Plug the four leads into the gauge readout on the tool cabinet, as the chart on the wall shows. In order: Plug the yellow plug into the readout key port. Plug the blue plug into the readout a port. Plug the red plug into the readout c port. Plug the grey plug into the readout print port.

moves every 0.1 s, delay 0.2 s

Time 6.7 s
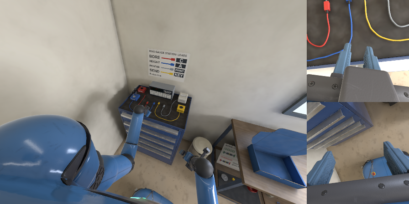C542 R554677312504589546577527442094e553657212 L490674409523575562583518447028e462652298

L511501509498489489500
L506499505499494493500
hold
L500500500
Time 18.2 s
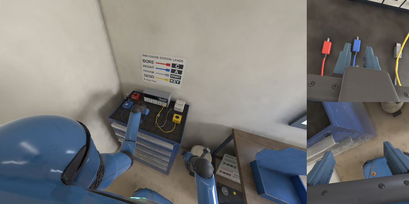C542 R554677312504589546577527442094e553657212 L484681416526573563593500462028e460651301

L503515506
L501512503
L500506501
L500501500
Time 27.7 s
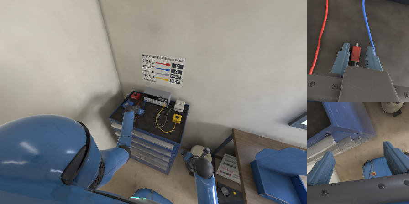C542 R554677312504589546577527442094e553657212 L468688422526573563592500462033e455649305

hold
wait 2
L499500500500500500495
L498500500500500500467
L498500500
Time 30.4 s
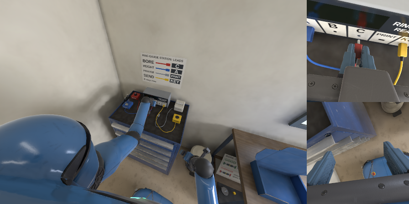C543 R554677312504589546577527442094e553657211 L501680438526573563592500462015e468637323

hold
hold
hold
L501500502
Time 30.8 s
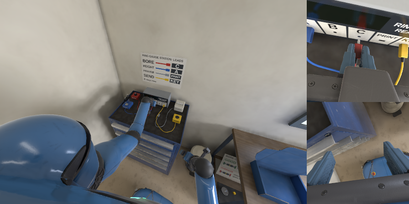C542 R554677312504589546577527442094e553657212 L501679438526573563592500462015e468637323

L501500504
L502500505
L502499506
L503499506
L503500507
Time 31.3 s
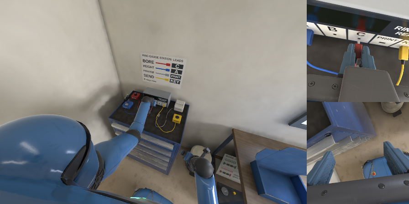C543 R554677312504589546577527442094e553657212 L501680440526573563592500462015e469635325

L504500509
L504500510
L504500510
L504500510502500499500
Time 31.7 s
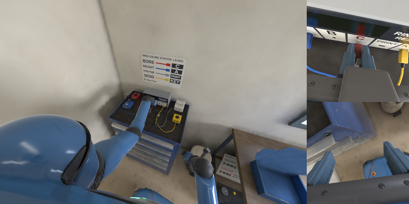C542 R554676312504588547577527443094e553657213 L502680443526574562592500462015e470633329

hold
hold
L501500504
L501500502
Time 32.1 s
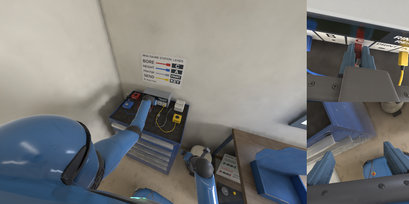C542 R554676312504588546577527442094e553657212 L502680443526574562592500462015e470632330

L500500500
L500500499
hold
hold
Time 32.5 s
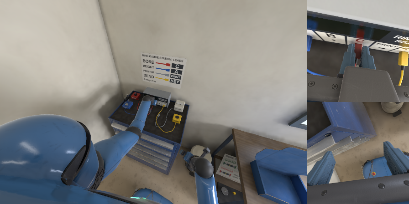C543 R554677312504589546577527442094e553657211 L502680442526573563592500462015e469634327

hold
hold
L500499498
hold
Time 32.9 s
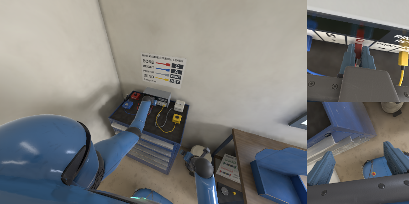C543 R554677312504589546577527442094e553657211 L502680442526573563592500462015e469634327

hold
hold
L499499498500500500513
hold
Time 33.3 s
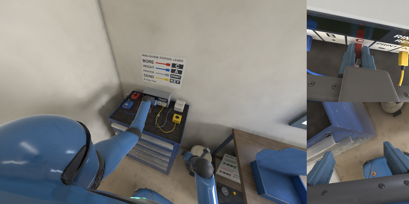C543 R554677312504589546577527442094e553657211 L502680442526573563592500462015e469634327

hold
hold
L499499498
hold
L498496496
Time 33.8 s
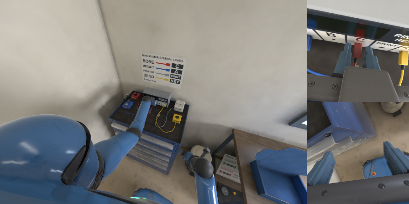C542 R554677312504589546577527442094e553657212 L502680442526573563592500462028e469634326

L496490490
L496485479
L498482466
L504485456
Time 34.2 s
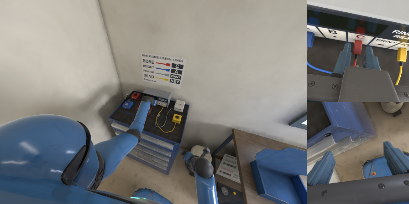C543 R554677312503589546577527442094e552657211 L500677438526573563592500462028e468639321

L513494451
L518503451
L518508453
L515510462
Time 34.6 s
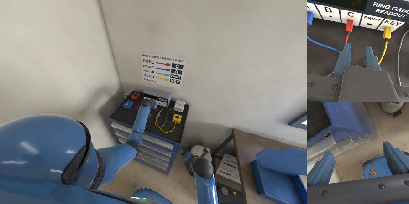C542 R554677312504589546577527442094e553657212 L504672419526573563592500462028e467649305

L510512473
L506510485
hold
hold
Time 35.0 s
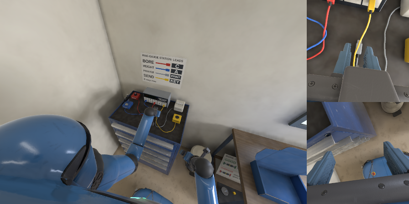C542 R554677312503589546577527442094e552657212 L509677404526573563592500462028e466653294

L500500500
hold
hold
hold
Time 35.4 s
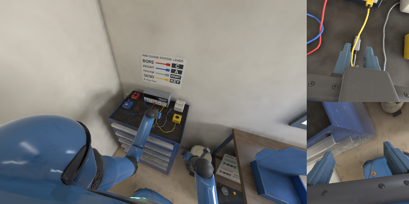C543 R554677312504589546577527442094e553657211 L509677403526573563592500462028e466653293

L499500509500500500505
L498500519
L498501530
L498503536
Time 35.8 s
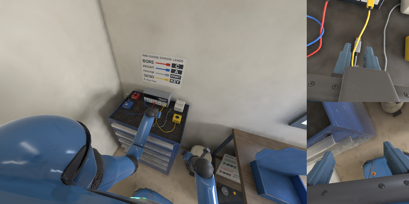C542 R554677312504589546577527442094e553657212 L509677407526573563592500462033e467652297

L498509533
L499515525
L504519513
L508519503
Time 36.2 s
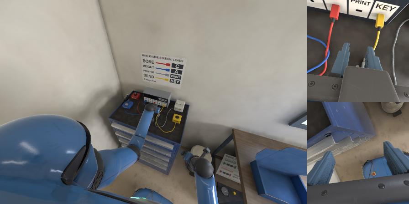C543 R554677312504589546577527442094e553657211 L509682422526573563592500462033e469647308

L514512496
L517505491
L513502486
L507502483
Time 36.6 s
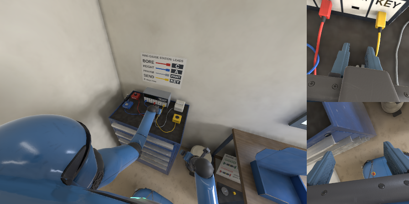C542 R554677312504589546577527442094e553657212 L514687421526573563592500462033e471646309

L499501481
L493501481
L493501482
L494501485
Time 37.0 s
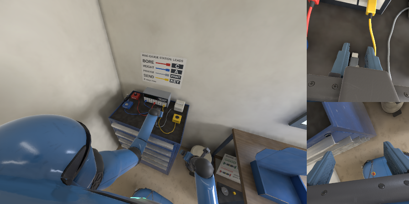C543 R554677312503589546577527442094e553657212 L514688413526573563592500462033e469650302

L497501491
hold
hold
hold
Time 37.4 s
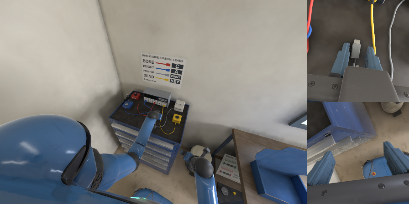C542 R554677312504589546577527442094e553657212 L513688409526573563592500462033e468651298

hold
hold
L498499501500500500495
L497500501500500500467
hold
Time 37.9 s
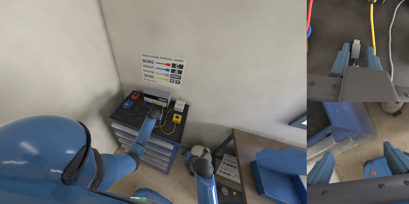C542 R554677312504589546577527442094e553657212 L512688409526573563592500462033e468651298

L499500500
hold
hold
hold
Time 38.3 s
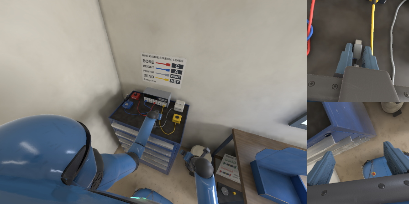C543 R554677312504589546577527442094e553657212 L512688409526573563592500462015e467651298

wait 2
L498490504
L496481510
L495480521
L495484533
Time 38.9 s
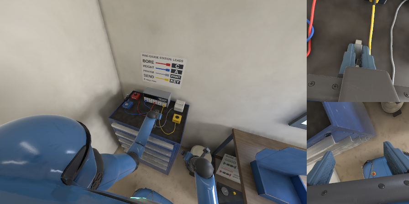C542 R554677312504589546577527442094e553657212 L511685410526573563592500462015e468651300

L499490540
L503496541
L506498533
L506499522
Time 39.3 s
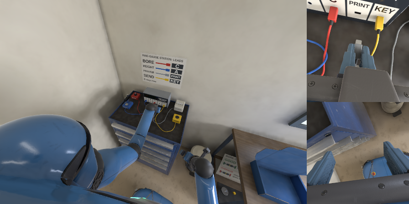C542 R554677312504589546577527442094e553657212 L510680425526573563592500462015e471643315

L504499510
hold
hold
hold
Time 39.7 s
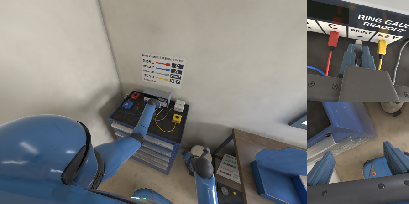C543 R554677312504589546577527442094e552657212 L512680434526573563592500462015e472639320

hold
L500500501
hold
hold
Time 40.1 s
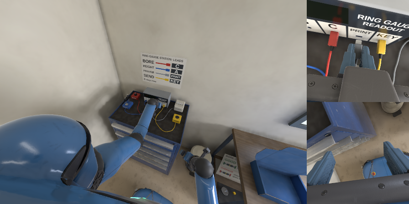C542 R554677312504589546577527442094e553657212 L512680434526573563592500462015e473639320

L501499502
L502499504
L502500505
L502501506
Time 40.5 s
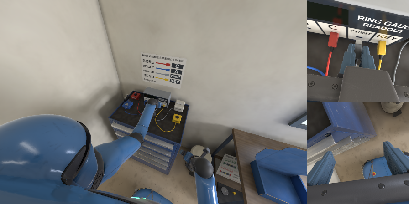C542 R554677312504589546577527442094e553657212 L512679435526573563592500462015e473638322

L502500506
L503499507
L503499508
L504499509501500500500
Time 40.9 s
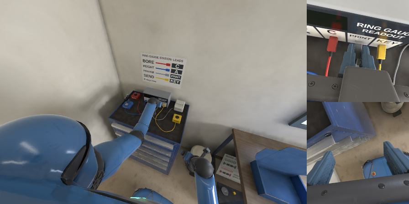C542 R554677312504588546577527442094e553657212 L513680437526574562592500462015e474636325

L504500510
L504500510
hold
hold
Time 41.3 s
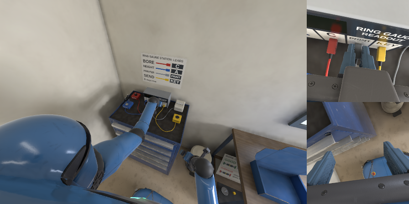C542 R554676312504588546577527442094e553657212 L514680439526574562592500462015e475634327

L502499504
L501499502
L500499500
L500499499
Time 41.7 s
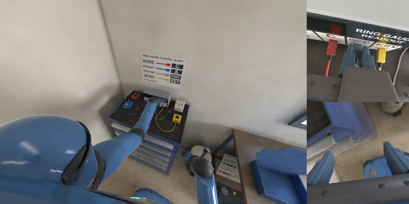C542 R554677312504589546577527442094e553657212 L514680438526574562592500462015e474635325

L500499499
hold
hold
hold
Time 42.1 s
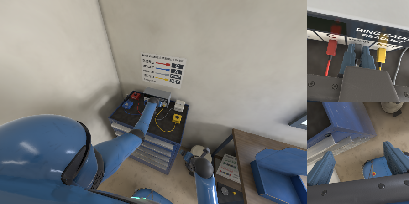C543 R554677312504589546577527442094e553657211 L514680437526573563592500462015e474635324

L500499498
hold
L499499497
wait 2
L499499497500500500513
hold
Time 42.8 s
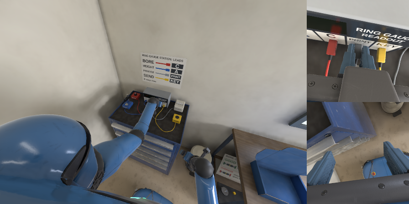C543 R554677312503589546577527442094e552657211 L513680437526573563592500462015e474635323

hold
hold
hold
hold
L499497497
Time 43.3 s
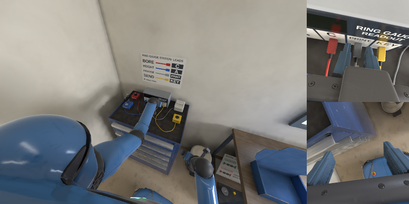C542 R554677312504589546577527442094e553657212 L513679437526573563592500462028e474636324

L496490490
L488484482
L478478476
L467480476
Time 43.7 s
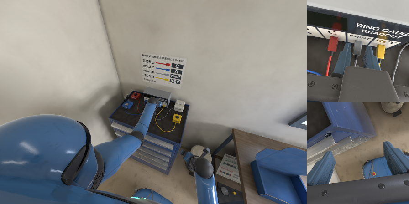C543 R554677312503589546577527442094e552657211 L512677433526573563592500462028e472640319

L457486480
L451491484
L449493486
L449493485
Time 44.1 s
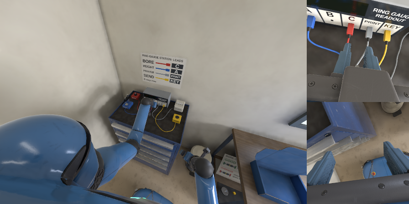C542 R554677312503589546577527442094e553657212 L496669424526573563592500462028e464646310

L450492484
L451492485
L452492486
L460493487
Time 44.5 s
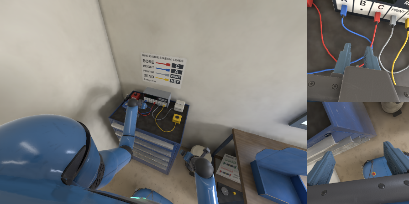C543 R554677312503589546577527442094e553657211 L474666417526573563592500462028e456650304

L471495491
L483498496
L493500499
hold
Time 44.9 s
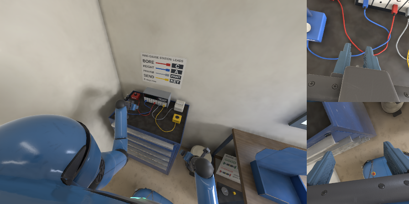C542 R554677312504589546577527442094e553657212 L458663413526573563592500462028e452651302

hold
hold
L500499499
hold
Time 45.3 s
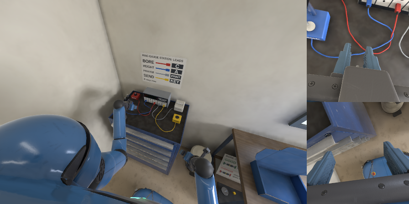C542 R554677312503589546577527442094e552657212 L457663412526573563592500462028e451651302

hold
hold
hold
hold
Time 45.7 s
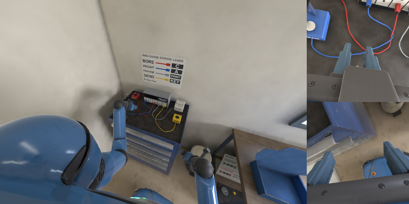C542 R554677312504589546577527442094e553657212 L457663412526573563592500462028e451651302

hold
hold
hold
hold
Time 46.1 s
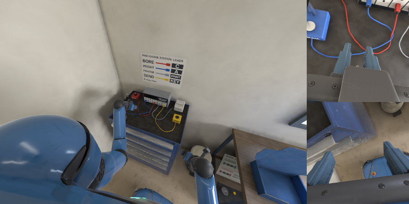C542 R554677312504589546577527442094e553657212 L457663412526573563592500462028e451651302

hold
hold
hold
L500500500
done
